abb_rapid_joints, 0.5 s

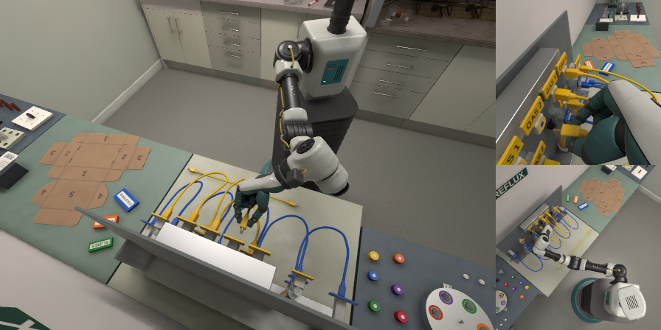R joints 71 6 58 -51 -104 109, 630 -440 1161, 54 -36 -76, -56 -83 0, 3, tips 14 33 124, 17 58 126, 7 45 63, -10 43 56, -22 42 51. Torso joints 313. Base. Camera 832 -444 1679, -57 6 -82, 15 99 -4
MoveAbsJ [71.4,6.4,58.1,-50.6,-103.6,109.5], vmax, fine, tool0;
g_MoveTo 3.0;
Set_thumb [14.1,33.2,124.5];
Set_index [17.5,57.7,125.9];
Set_middle [6.7,44.7,62.7];
Set_ring [-9.9,43.4,55.7];
Set_little [-22.4,41.7,50.9];
Set_torso [313.5];
Set_base [0.0,0.0,0.0];

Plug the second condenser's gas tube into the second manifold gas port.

MoveAbsJ [72.5,6.8,55.5,-50.0,-102.1,110.4], vmax, fine, tool0;
g_MoveTo 0.0;
Set_thumb [17.1,47.4,119.4];
Set_index [18.8,41.8,119.9];
Set_middle [6.7,44.7,63.1];
Set_ring [-10.2,43.3,55.2];
Set_little [-21.5,41.6,50.6];
Set_base [-0.1,0.0,0.0];
